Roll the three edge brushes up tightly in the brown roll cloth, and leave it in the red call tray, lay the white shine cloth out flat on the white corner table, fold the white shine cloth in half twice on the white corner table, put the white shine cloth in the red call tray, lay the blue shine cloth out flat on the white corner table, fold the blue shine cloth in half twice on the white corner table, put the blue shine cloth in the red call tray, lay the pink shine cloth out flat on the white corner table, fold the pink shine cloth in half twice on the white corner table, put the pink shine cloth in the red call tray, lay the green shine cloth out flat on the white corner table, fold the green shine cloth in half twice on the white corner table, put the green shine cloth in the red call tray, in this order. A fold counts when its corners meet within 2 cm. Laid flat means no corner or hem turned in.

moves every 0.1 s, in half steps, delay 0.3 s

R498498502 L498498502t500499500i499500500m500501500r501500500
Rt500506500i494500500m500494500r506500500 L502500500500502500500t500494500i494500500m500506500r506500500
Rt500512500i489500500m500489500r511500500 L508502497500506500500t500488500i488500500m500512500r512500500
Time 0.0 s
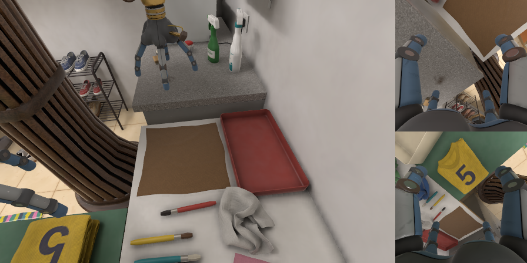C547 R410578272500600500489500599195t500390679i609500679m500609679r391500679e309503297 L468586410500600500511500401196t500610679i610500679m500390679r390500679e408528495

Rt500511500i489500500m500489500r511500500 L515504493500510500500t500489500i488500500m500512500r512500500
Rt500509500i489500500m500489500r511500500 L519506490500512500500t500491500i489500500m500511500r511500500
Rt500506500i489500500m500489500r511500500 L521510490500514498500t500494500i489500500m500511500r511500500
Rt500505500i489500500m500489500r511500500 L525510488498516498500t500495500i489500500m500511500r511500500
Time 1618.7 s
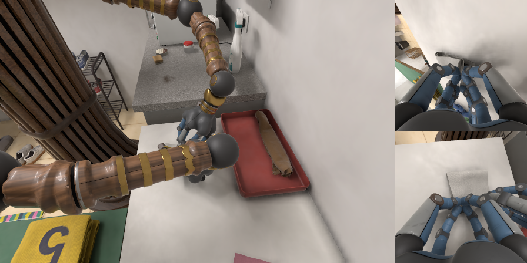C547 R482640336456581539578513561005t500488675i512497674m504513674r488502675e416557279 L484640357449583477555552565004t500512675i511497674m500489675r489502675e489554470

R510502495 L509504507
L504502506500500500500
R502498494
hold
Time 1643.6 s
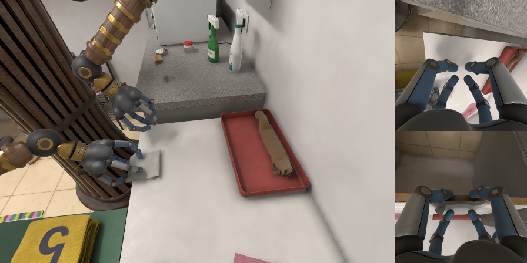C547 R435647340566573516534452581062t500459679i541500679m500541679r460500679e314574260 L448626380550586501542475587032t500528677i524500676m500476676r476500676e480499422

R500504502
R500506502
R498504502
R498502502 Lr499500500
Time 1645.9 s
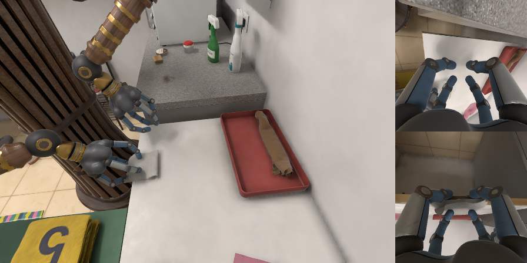C547 R434646340566573516534452580062t500459679i541500679m500541679r460499679e312572260 L448626380550587501542475587040t500530679i530500679m500471679r470500679e480499422

R499496482508488503500
R497496482508490503500
R495496486506492504500
R493496493504496502500
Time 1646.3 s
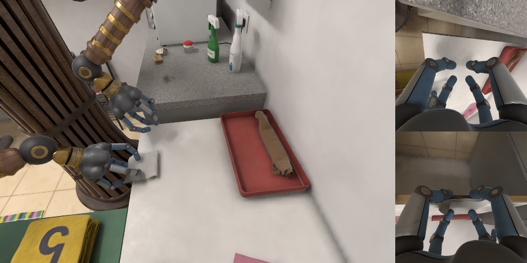C547 R433646337563573524530448580062t500459679i541500679m500541679r460500679e316559254 L448626380550587501542475587040t500530679i530500679m500471679r470500679e480499422

R492498497
R490498499
R488500501
R488500501
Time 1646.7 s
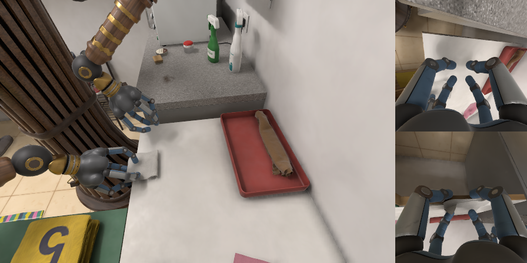C547 R432646334561573530528445578062t500459679i541500679m500541679r460500679e317552251 L448626380550587501542475587040t500530679i530500679m500471679r470500679e480499422

R486500499
R486500499
R486500499
R486500499
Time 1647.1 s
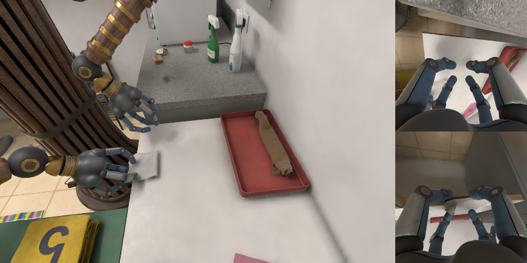C547 R430646333561573530528445578062t500459679i541500679m500541679r460500679e314551251 L448626380550587501542475587040t500530679i530500679m500471679r470500679e480499422

R486502499
R486506497
R486508497
R488508499
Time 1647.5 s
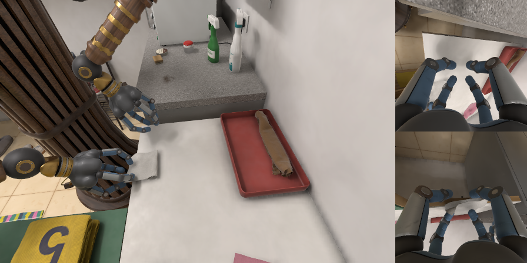C547 R427646333561573530528445578062t500459679i541500679m500541679r460500679e311550252 L448626380550587501542475587040t500530679i530500679m500471679r470500679e480499422

R490510499
R490510499
R490510499
R488510499
